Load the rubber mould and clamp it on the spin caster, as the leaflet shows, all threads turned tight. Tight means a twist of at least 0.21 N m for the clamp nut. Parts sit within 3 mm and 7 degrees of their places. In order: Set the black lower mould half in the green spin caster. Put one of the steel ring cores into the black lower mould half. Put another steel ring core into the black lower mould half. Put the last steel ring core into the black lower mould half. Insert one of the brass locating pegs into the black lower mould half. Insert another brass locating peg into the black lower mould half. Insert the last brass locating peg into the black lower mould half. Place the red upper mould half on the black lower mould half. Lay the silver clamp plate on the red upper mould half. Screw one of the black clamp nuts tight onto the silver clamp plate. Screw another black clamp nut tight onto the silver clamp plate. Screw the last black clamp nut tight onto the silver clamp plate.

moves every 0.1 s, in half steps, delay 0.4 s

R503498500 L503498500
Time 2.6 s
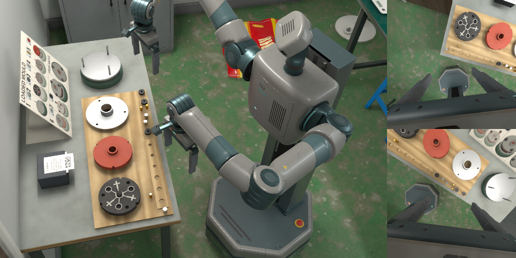C552 R464833589500600500440500580128e505762663 L501835476500600500439500580128e560781416

hold
R501500502500502500500
R498502501497504500500
R496504501494508499500
R491508502492512499500e491530512
R488514504490516497500e488544517
R482520503488520494500e485552519
R480524503487522493500e483562521
R476530501485526491500e480570520
R475536497483528491500e479576519
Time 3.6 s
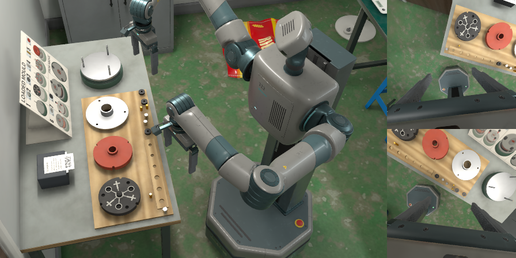C552 R463834589501600497443503582128e504766666 L501835476500600500439500580128e560781416

R472542494483530491500e474586515
R470546488483532488500e473590514 L504498499
R468552482483532485500e464602505
R468558472483532481500e458608497
R467564460483532481500e451618489
